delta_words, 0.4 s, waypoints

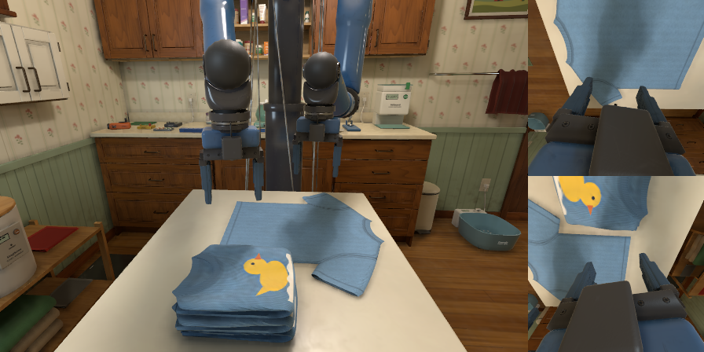R -59 202 475, 0 100 0, -99 0 -15, 81. L 124 208 635, 0 100 0, -97 0 26, 81. Base. Camera 1180, 0 33 94, 100 1 0

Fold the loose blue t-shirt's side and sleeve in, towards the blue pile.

R left 2 down 16 away 41 ccw 13 close 10 L right 5 down 16 away 21 cw 9 close 9 B500500500
